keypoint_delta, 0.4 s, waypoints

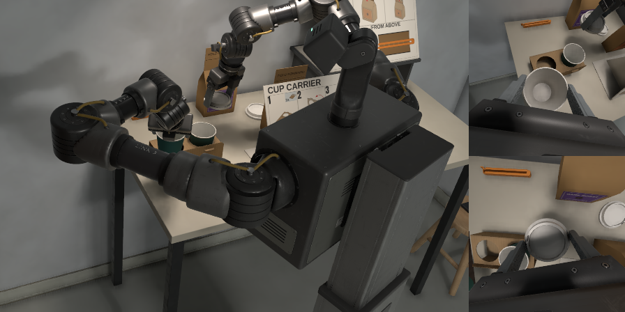R 79 1047 1661, -15 98 15, 69 0 72, 86. L -49 1007 1403, 1 77 64, 100 0 -2, 78. Base. Camera 1191, 7 60 79, 99 -12 0

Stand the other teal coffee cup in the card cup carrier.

R500500500509500511490500491 L501510587496500500505500500 B500500500
